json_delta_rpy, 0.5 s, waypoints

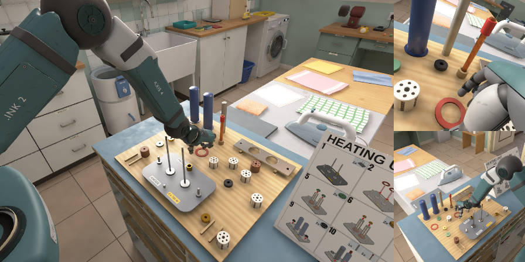R 648 60 34, 10 29 -95, 94 -33 0, 42, tips 15 8 125, 15 85 125, 6 44 74. Base. Camera 204 -392 592, 55 58 -60, 72 -69 -2

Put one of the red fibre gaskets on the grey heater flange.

{"arm": {"position": {"x": 0.5, "y": 1.0, "z": -13.3}, "rotation": {"roll": 0.0, "pitch": -0.2, "yaw": 0.0}, "thumb": {"thumb_x": -0.8, "thumb_y": 0.9, "thumb_z": -0.6}, "index": {"index_x": -0.2, "index_y": 0.2, "index_z": -0.1}, "middle": {"middle_x": 0.0, "middle_y": 0.0, "middle_z": 0.1}}, "base": {"forward": -0.1, "left": 0.0, "turn_left": 0.0}}
